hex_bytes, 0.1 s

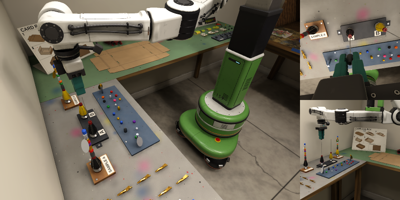R -238 364 479, 0 100 0, -54 0 84, 13. Base. Camera 1447, 0 65 76, 100 0 0

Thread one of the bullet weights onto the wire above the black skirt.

7FF800840800800800FF1800800800
